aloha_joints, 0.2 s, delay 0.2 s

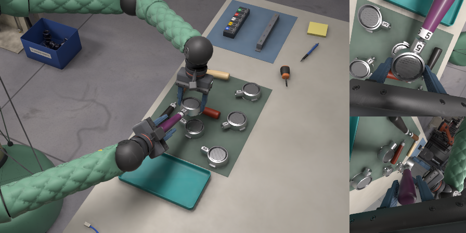R joints 83 21 -88 80 -39 35 -21, 887 207 162, 0 94 -34, -74 23 63, 39. L joints 72 47 -60 85 86 -98 136, 887 348 124, 0 -21 -98, -98 -19 4, 69. Torso joints 622. Camera 1434 -529 1291, -37 53 -77, 84 54 -3
[1.255, 0.828, -1.043, 1.487, 1.500, -1.709, 2.371, 0.63, 1.456, 0.363, -1.539, 1.392, -0.677, 0.616, -0.373, 0.36, 0.622]

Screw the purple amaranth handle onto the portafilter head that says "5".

[1.255, 0.829, -1.041, 1.487, 1.503, -1.708, 2.371, 0.54, 1.341, 0.352, -1.361, 1.395, -0.915, 0.697, -1.196, 0.36, 0.622]
